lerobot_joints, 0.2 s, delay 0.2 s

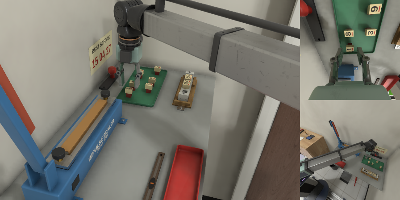R joints -54 89 214 214 0 -89 53, 577 716 910, 0 0 -100, 2 -100 0, 40. Torso joints 662. Base. Camera -166 467 1345, 82 19 -54, 26 -97 4
{"j1.pos": -53.7, "j2.pos": 89.1, "j3.pos": 213.8, "j4.pos": 213.8, "j5.pos": -0.1, "j6.pos": -88.8, "j7.pos": 52.8, "grip.pos": 42, "t1.pos": 662.1, "forward.pos": 0.0, "left.pos": 0.0, "turn_left.pos": 0.0}

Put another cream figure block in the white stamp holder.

{"j1.pos": -53.6, "j2.pos": 87.9, "j3.pos": 214.8, "j4.pos": 214.8, "j5.pos": 0.1, "j6.pos": -88.1, "j7.pos": 52.1, "grip.pos": 42, "t1.pos": 662.1, "forward.pos": 0.0, "left.pos": 0.0, "turn_left.pos": 0.0}
